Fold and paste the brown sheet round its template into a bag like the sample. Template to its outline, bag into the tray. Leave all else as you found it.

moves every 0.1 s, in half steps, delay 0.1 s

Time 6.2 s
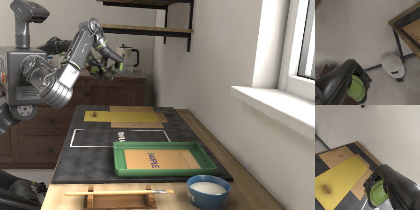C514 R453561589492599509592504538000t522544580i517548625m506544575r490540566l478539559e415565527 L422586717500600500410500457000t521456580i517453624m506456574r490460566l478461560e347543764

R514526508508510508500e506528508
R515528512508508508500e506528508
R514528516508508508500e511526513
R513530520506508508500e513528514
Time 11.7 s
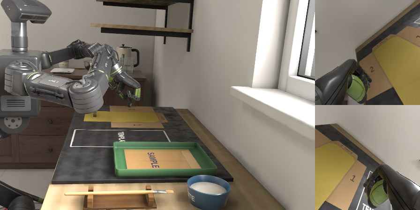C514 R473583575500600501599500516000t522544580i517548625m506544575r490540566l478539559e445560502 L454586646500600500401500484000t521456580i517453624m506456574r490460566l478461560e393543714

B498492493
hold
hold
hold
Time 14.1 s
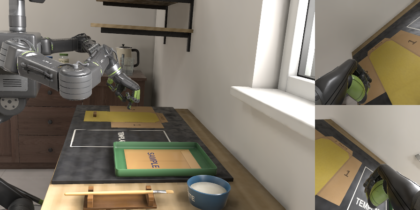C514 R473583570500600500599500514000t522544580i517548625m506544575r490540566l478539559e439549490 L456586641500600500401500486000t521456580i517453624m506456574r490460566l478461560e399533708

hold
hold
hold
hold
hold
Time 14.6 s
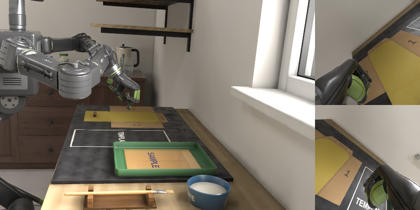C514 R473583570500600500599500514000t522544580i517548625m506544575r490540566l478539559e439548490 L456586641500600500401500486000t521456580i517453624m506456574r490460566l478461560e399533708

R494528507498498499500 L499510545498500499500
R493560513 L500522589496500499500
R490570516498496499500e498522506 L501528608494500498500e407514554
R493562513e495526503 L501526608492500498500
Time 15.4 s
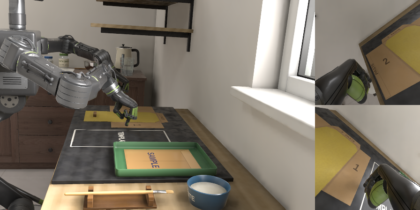C514 R471601573500600499599501516000t522544580i517548625m506544575r490540566l478539559e438556492 L457594672501600493401500486000t521456580i517453624m506456574r490460566l478461560e373537721

L500540541
L498540514
L498524499
L499506496
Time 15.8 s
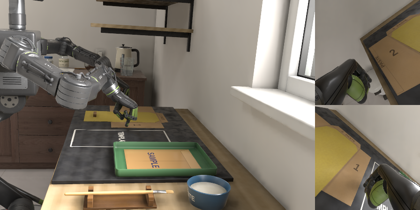C514 R471602573500600499599500515000t522544580i517548625m506544575r490540566l478539559e438556492 L457604682501600491401500486000t521456580i517453624m506456574r490460566l478461560e368540722

hold
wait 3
L498496499
L499494498
hold
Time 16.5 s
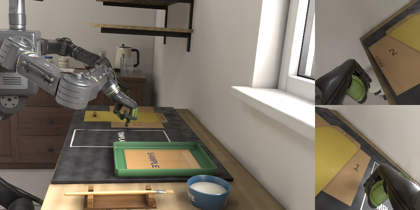C514 R471602573500600499599500515000t522544580i517548625m506544575r490540566l478539559e438556492 L457605682501600491401500486000t521456580i517453624m506456574r490460566l478461560e368540722

hold
L498498499
hold
R498502499
R499510498
R499512498
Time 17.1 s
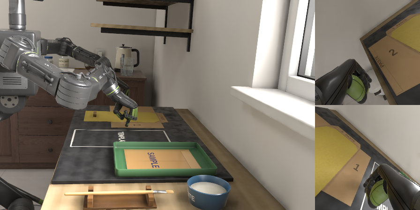C514 R471602573500600499599500515000t522544580i517548625m506544575r490540566l478539559e438557492 L457604682501600491401500486000t521456580i517453624m506456574r490460566l478461560e368540722

R499508498
R498504499
R498504499
hold
hold
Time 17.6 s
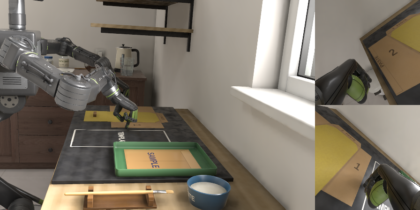C514 R471604573500600500599500515000t521544580i517547624m506544575r490540566l478539559e437557492 L457604682501600491401500486000t521456580i517453624m506456574r490460566l478461560e368540722

hold
R496504509i500502501
R494504521
R493504527
R493504525
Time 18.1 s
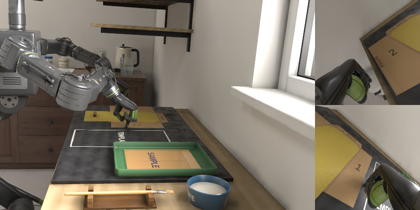C514 R471604575500600500599500515000t521544580i518547624m506544575r490540566l478539559e438558493 L457604682501600491401500486000t521456580i517453624m506456574r490460566l478461560e368540722

R493504521i499503501
R493504521
R493504519
R495504513
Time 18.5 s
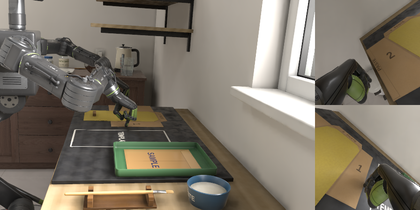C514 R470604579500600500599500515000t521544580i517547624m506544575r490540566l478539559e441560498 L457604682501600491401500486000t521456580i517453624m506456574r490460566l478461560e368540722

R495504511
R495504511
R495504511
R495504511i499503501
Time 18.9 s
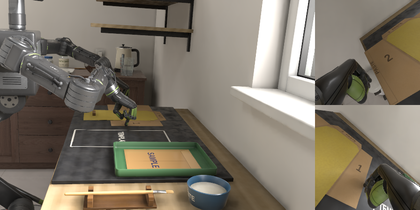C514 R470604582500600500599500515000t521544580i517548625m506544575r490540566l478539559e442560501 L457604682501600491401500486000t521456580i517453624m506456574r490460566l478461560e368540722

R496504509
hold
hold
hold
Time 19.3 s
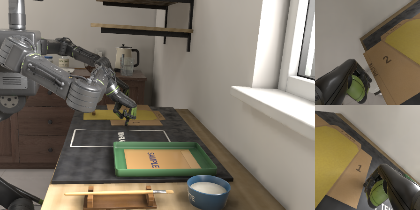C514 R470604584500600500599500515000t521544580i517548625m506544575r490540566l478539559e443561502 L457604682501600491401500486000t521456580i517453624m506456574r490460566l478461560e368540722

R495504503i500502501
R495504511
R495506511
Ri500501500
R496506499i500501500
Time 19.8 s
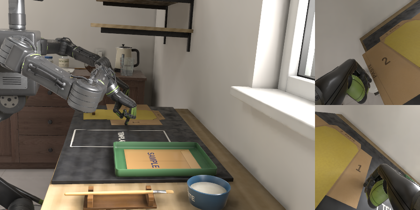C514 R470604585500600500599500515000t521544580i517548625m506544575r490540566l478539559e444561504 L457604682501600491401500486000t521456580i517453624m506456574r490460566l478461560e368540722

Ri499502501
Ri499504501
hold
Ri499503501
R495506503i499505502
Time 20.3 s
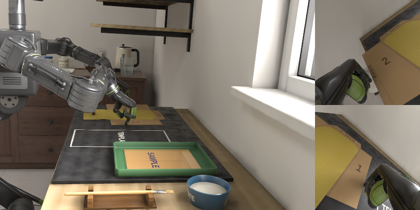C514 R470604585500600500599500515000t521544580i517549624m506544575r490540566l478539559e444561504 L457604682501600491401500486000t521456580i517453624m506456574r490460566l478461560e368540722

R495506511i500499500
R495506511i500501500
R497506503i500499500
hold
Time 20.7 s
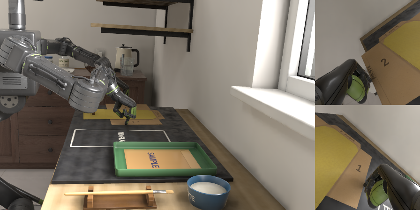C514 R469604587500600500599500515000t521544580i517549625m506544575r490540566l478539559e444562505 L457604682501600491401500486000t521456580i517453624m506456574r490460566l478461560e368540722

Ri499502501 Li500498501
Ri500500499
hold
hold
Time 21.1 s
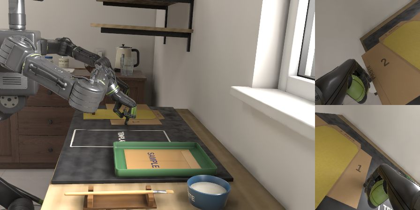C514 R469604587500600500599500515000t521544580i517548624m506544575r490540566l478539559e444562505 L457604682501600491401500486000t521456580i517452624m506456574r490460566l478461560e368540722

R495504505
R493504511i500501500 Li499499500
R493502511i500501500
R495502505i500501500
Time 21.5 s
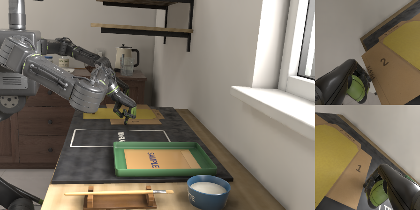C514 R469604587500600499599500515000t521544580i518546624m506544575r490540566l478539559e445562506 L457604682501600492401500486000t521456580i517451625m506456574r490460566l478461560e368540722

hold
Li500502500
hold
Li500501500
hold
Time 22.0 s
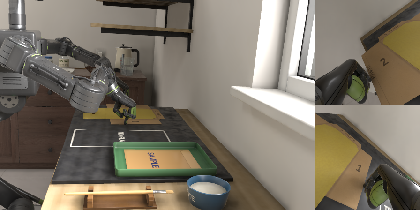C514 R469604588500600499599500515000t521544580i518546624m506544575r490540566l478539559e445562506 L457604682501600492401500486000t521456580i517452625m506456574r490460566l478461560e368540722

Ri500502501
R494502498 L498498499
R496498493i499503501 L500498508
R498496485i499503501 L507500512
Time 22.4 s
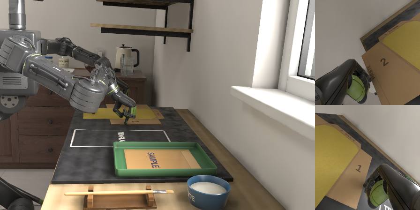C514 R469604588500600499599500515000t521544580i518547624m506544575r490540566l478539559e445562506 L457604682501600491401500486000t521456580i517452625m506456574r490460566l478461560e368540722

R499494479i499503501 L520502509
R499496481i500501500 L523502500
R498500483i500499500 L513500491
R499502487 L504498486
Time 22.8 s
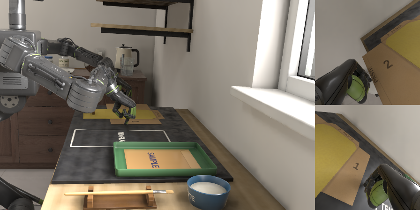C514 R469603584500600499599500515000t521544580i517549625m506544575r490540566l478539559e443561503 L461605684501600491401500486000t521456580i517452625m506456574r490460566l478461560e370540722

R498504493i500498500 L500498485
R499504496 L499498487
R499504498
Ri500501500
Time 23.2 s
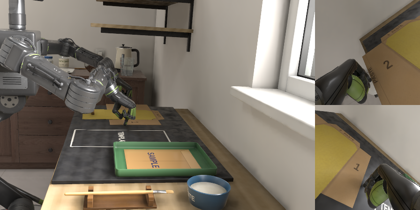C514 R469604583500600500599500515000t521544580i517546624m506544575r490540566l478539559e442561501 L461605682501600491401500486000t521456580i517452625m506456574r490460566l478461560e371541721

hold
hold
R495502503
R495502511i500501501
R495502519
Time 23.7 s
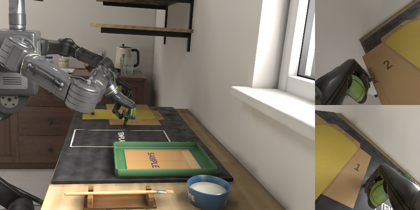C514 R469604583500600500599500515000t521544580i518546624m506544575r490540566l478539559e442562501 L461605682501600491401500486000t521456580i517452625m506456574r490460566l478461560e372541721

R494502523i499503501
R493504519
R495504513i499505502 Li500501500
R495504513
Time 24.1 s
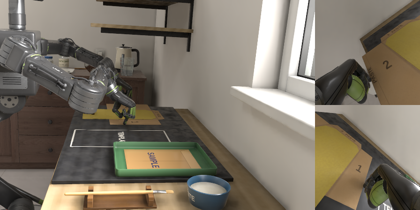C514 R469604586500600499599500515000t521544580i518546624m506544575r490540566l478539559e444562505 L461605682501600492401500486000t521456580i517451625m506456574r490460566l478461560e371541721

R494504515 Li500502499
Ri499505501
R496504509
R496504507 L501498488
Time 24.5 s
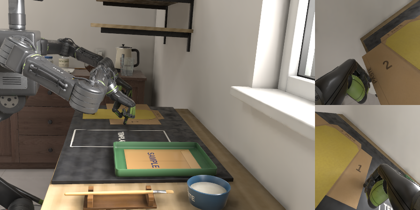C514 R468604587500600499599500515000t521544580i517547624m506544575r490540566l478539559e444563506 L461605683501600492401500485000t521456580i517453624m506456574r490460566l478461560e371541721

Ri499506502 Li500501500
hold
Li500499500
R496504507502498501500
R497504505
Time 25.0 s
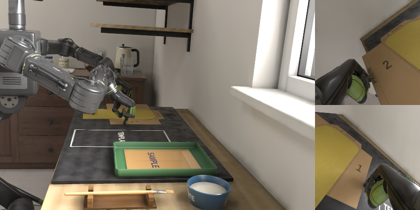C514 R468604587500600499599500515000t521544580i517548624m506544575r490540566l478539559e444563506 L461605683501600492401500485000t521456580i517452625m506456574r490460566l478461560e371541721

R497502505 Li501503499
R497500505
R498498506
R498496506 Li501504499
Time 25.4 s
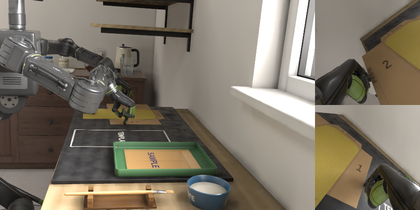C514 R468604587500600499599500515000t521544580i517548625m506544575r490540566l478539559e444563506 L461605683501600492401500485000t521456580i517451625m506456574r490460566l478461560e371541721

R497494505
R497490505 Li500503499
R497488505
R496484507
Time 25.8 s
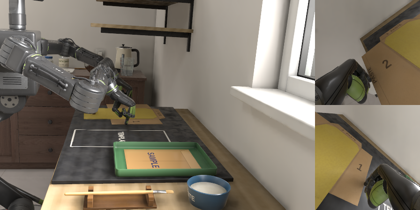C514 R468603587500600499599500515000t521544580i516553626m506544575r490540566l478539559e445562506 L461605683501600492401500485000t521456580i517452625m506456574r490460566l478461560e371541721

R496484507
R496482509i501495499
R496482509 Li500499500
R496484509i501494498
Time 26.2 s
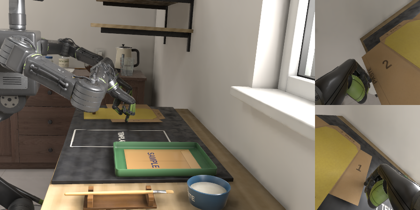C514 R468600587500600498599500515000t521544580i516554626m506544575r490540566l478539559e445561507 L461605683501600492401500485000t521456580i517454624m506456574r490460566l478461560e371541721

Ri501497499
Ri501497499
Ri501496499
hold
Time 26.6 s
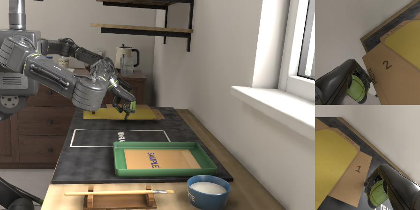C514 R468598588500600499599500515000t521544580i517551625m506544575r490540566l478539559e446561507 L461605683501600492401500485000t521456580i518454624m506456574r490460566l478461560e371541721

R496494507
R496484509i501494498
R495478513i501494498
R494476515 Li499497501
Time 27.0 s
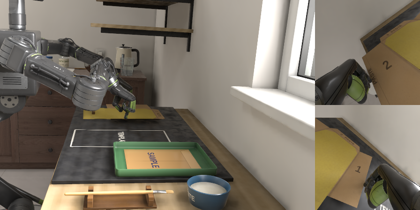C514 R468597588500600499599500515000t521544580i517549625m506544575r490540566l478539559e446560508 L462605683501600492401500485000t521456580i518454624m506456574r490460566l478461560e371541721

R494478517
R494480517
R494480517 Li499497501
R494482517 Li499497501
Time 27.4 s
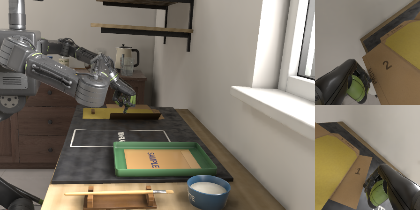C514 R468593590500600499599500515000t521544580i517546624m506544575r490540566l478539559e448559511 L461605682502600492401500486000t521456580i517454624m506456574r490460566l478461560e371541721

R498488501508498502500i500499500 Li499497501
R505498472522498504500
R510516453530496504500
R510534453532496504500i500501500 Li500499500
